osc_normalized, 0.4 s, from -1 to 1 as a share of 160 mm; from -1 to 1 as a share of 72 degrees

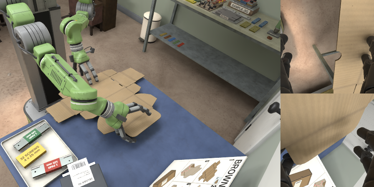R 779 -43 64, 46 63 -62, -19 76 63, 100, tips 18 -58 146, 18 58 146, -18 58 147, -18 -58 147. L 363 7 -22, 41 0 -91, 91 -2 41, 126, tips 18 74 147, 18 -74 146, -18 -74 147, -18 74 147. Base. Camera 1033 -434 700, -41 58 -71, 71 69 16

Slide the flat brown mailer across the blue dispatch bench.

[0.000, 0.000, 0.000, 0.000, 0.000, 0.000, -0.58, 0.000, 0.000, 0.000, 0.000, 0.000, 0.000, 0.000, 0.000, 0.000, 0.000, 0.000, 0.000, 0.015, 0.001, 0.091, 0.000, 0.000, 0.000, -1.00, -0.001, -0.010, -0.002, 0.000, 0.000, 0.000, 0.000, 0.000, 0.000, 0.000, 0.000, 0.000, 0.000, 0.000, 0.000]
